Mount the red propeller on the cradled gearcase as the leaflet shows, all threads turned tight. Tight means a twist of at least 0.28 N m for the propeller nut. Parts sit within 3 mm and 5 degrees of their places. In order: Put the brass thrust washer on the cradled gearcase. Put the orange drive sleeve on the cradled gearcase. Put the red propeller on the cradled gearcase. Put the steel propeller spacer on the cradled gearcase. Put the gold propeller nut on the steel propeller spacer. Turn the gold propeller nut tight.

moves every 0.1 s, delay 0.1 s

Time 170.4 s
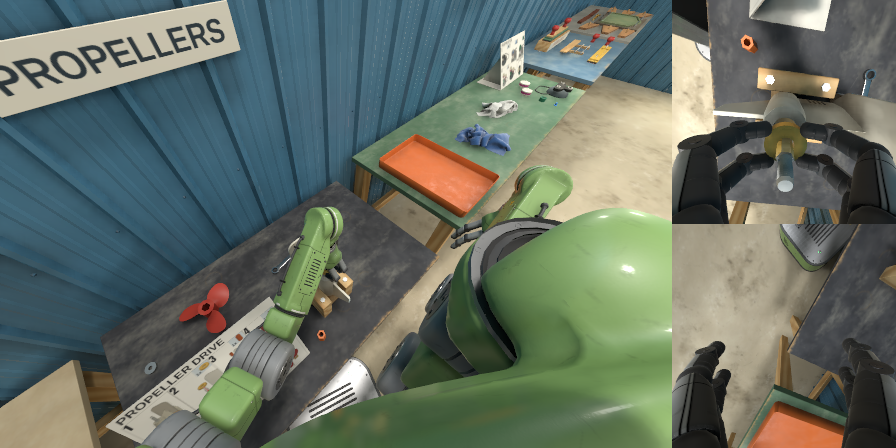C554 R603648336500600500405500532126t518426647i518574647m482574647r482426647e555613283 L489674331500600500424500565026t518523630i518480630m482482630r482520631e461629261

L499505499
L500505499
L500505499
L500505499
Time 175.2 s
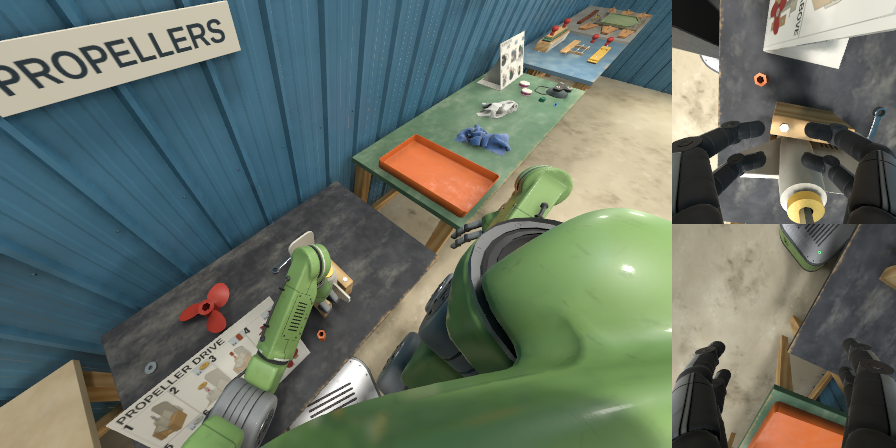C554 R603648337500600500405500532126t518426647i518574647m482574647r482426647e555613283 L481687310500600500420500559038t518527631i518473630m482474630r482527631e452639240

L498531483500498500500
L497530475500497500500
L500528470501496500500
L505525471501497499500
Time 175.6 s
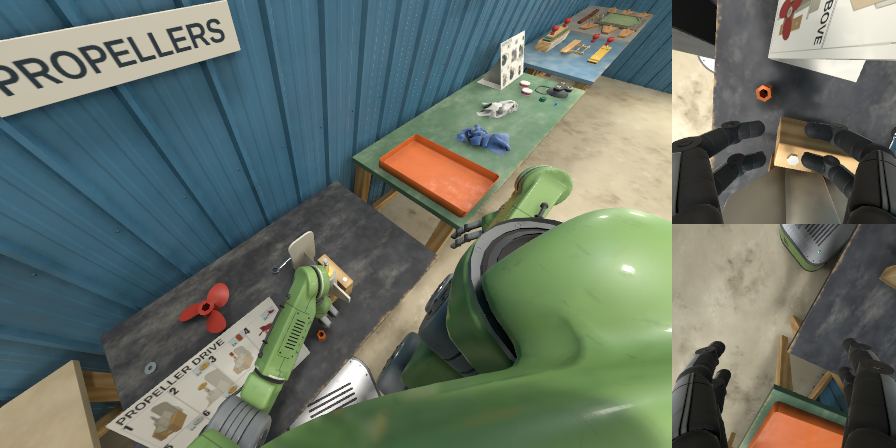C554 R604648337500600500405500532126t518426647i518574647m482574647r482426647e555613283 L481700301499600500417499556038t518527631i518473630m482474630r482527631e449643231

L508521477500498499500
L508516486500498500500
L506510494
L503504498
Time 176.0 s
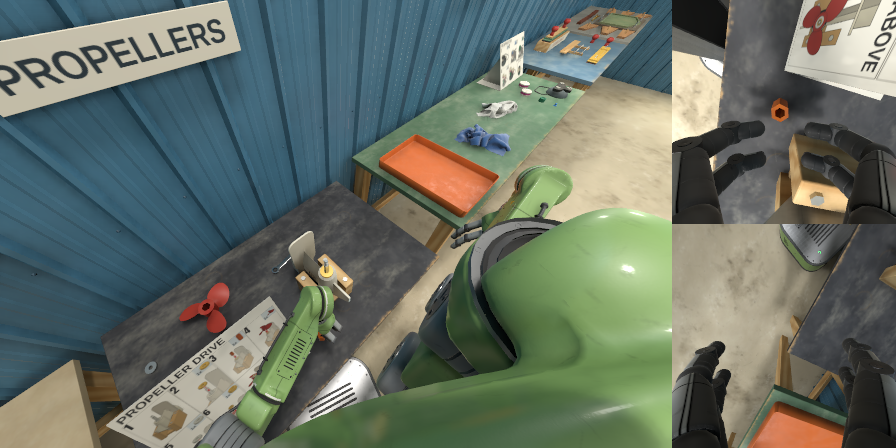C554 R604648337500600500405500532126t518426647i518574647m482574647r482426647e555613283 L484707295499600500416499554038t518527631i518473630m482474630r482527631e448644227

hold
hold
hold
hold
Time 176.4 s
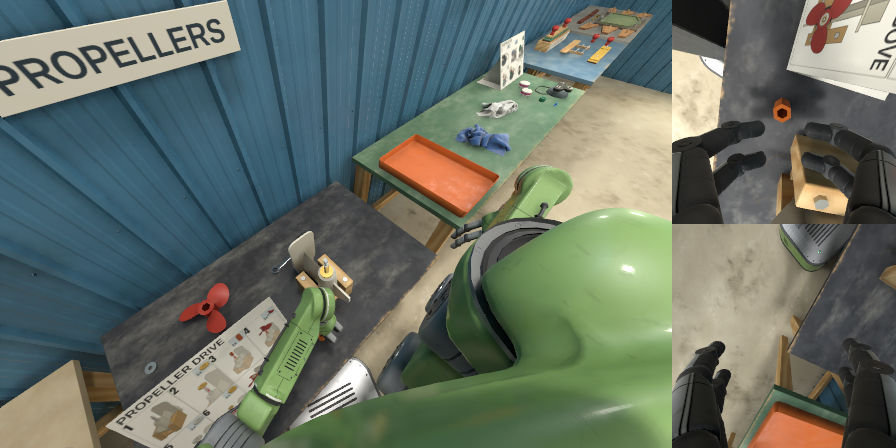C554 R603648337500600500405500532126t518426647i518574647m482574647r482426647e555613283 L484707295500600500416500554038t518527631i518473630m482474630r482527631e448644227

L500500499
hold
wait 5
L501506501500499500500
L503514502500498499500
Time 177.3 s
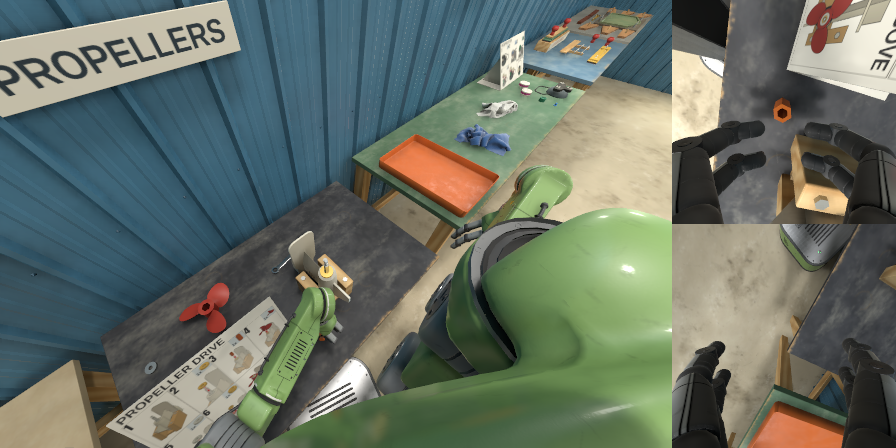C554 R604648337500600500405500532126t518426647i518574647m482574647r482426647e555613283 L485708295500600500416500554038t518527631i518473630m482474630r482527631e448644227

L502523501500496499500
L500528500500496500500
L499529499500497500500
L499526499
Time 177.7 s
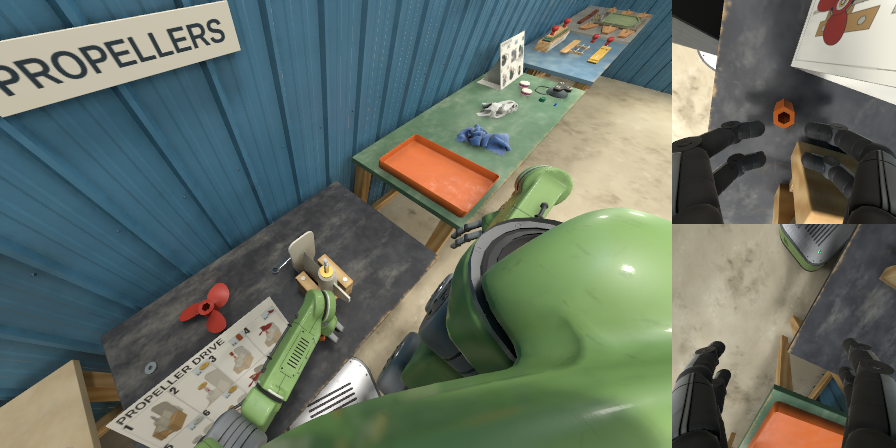C554 R604648337500600500405500532126t518426647i518574647m482574647r482426647e555613283 L485718295500600500413500549038t518527631i518473630m482474630r482527631e449645229

L499520499
L500514498
L500507499
hold
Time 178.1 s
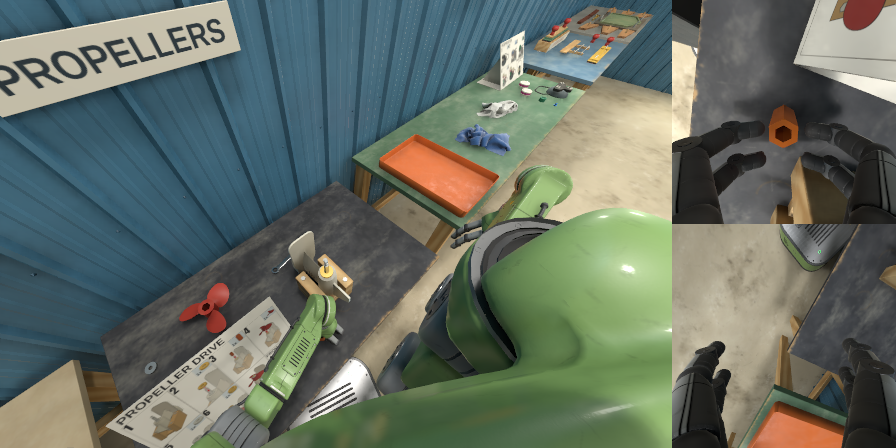C554 R603648337500600500405500532126t518426647i518574647m482574647r482426647e555613283 L485726295500600500413500549038t518527631i518473630m482474630r482527631e449645230

hold
hold
Lt500492500i500505500m500505500r500494500
Lt500487500i500511500m500511500r500489500
Li500512500m500512500r500488500
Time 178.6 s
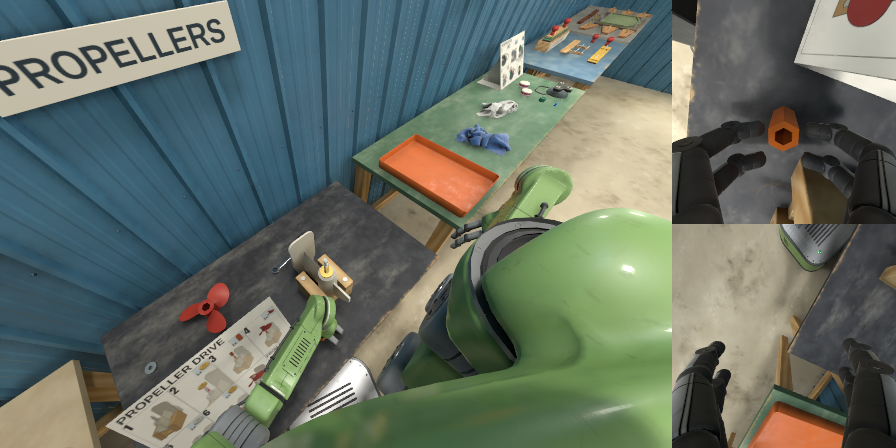C554 R603648337500600500405500532126t518426647i518574647m482574647r482426647e555613283 L485726295500600500413500549032t518523631i518475630m482476630r482524631e449645230

Lt500500499i500502499m500502499r500498499
Lt500499497i500505496m500503497r500497496
Lt500495495i500509493m500506495r500494494
Li500509495r500492495
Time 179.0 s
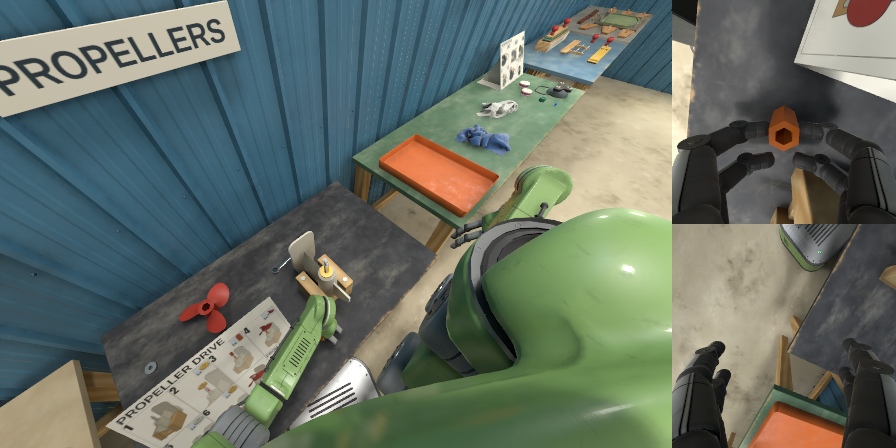C554 R603648337500600500405500532126t518426647i518574647m482574647r482426647e555613283 L485726295500600500413500549023t518519630i518481629m482483629r482517629e449645229

Lt500492497i500511496m500508497r500492497
L500495499m500505499
L500487499t501491497i500512496r500496500
L498476498500499500500
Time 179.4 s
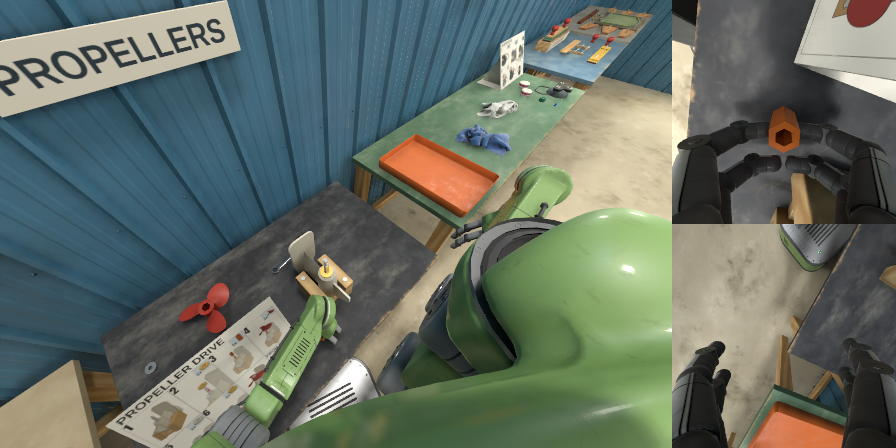C554 R603648337500600500405500532126t518426647i518574647m482574647r482426647e555613283 L485725295500600500413500549021t518518630i518481629m482492625r482508625e449645229

L495466498500497500500i500513495m500501500
L494457500500496500500
L494451505500495500500
L495449512500495501500
